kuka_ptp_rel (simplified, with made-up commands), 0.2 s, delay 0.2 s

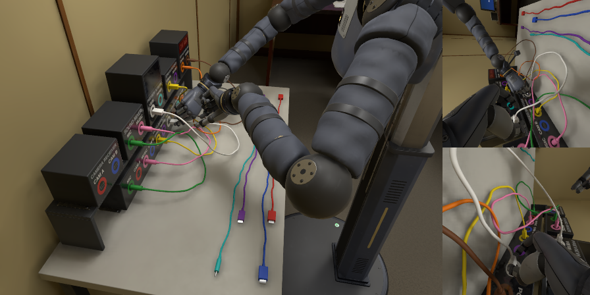R joints 48 34 -86 80 36 -10 -41, 595 -78 52, 76 3 -65, -7 100 -4, 6, tips 17 32 123, 15 61 125, 7 45 63, -10 43 56, -22 42 51. L joints 32 52 -67 126 17 -36 -24, 463 91 180, 76 -1 -66, 0 100 -1, 18, tips 15 -24 124, 16 -70 126, 6 -44 74, -10 -40 66, -21 -39 59. Torso joints 799. Base. Camera 266 829 673, 15 -78 -61, -98 -18 0

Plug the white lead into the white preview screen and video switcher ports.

R: PTP_REL {A1 0.41, A2 0.49, A3 -1.13, A4 0.17, A5 1.31, A6 1.77, A7 0.42}
R: GRIP(0.0)
R: SET_thumb({thumb_x -2.6, thumb_y -10.0, thumb_z 5.5})
R: SET_index({index_x -2.5, index_y 9.0, index_z 6.5})
L: PTP_REL {A1 -0.04, A2 0.01, A3 0.02, A4 0.07, A5 -0.07, A6 -0.04, A7 0.03}
